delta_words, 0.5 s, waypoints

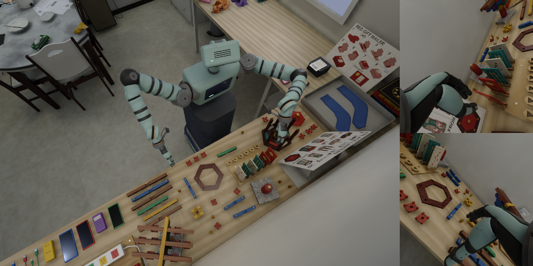R -226 1098 389, 0 100 0, 51 0 -86, 81, tips 13 -10 103, 18 89 104, 3 90 105. L 386 1032 473, 0 100 -1, 1 1 100, 18, tips 13 -24 104, 17 -54 105, 4 -56 105. Base. Camera 2052, -4 90 44, 100 4 0

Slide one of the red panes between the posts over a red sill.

R right 0 L left 5 down 31 near 30 cw 34 open 2t500502500i500498500m500500500 B500500500
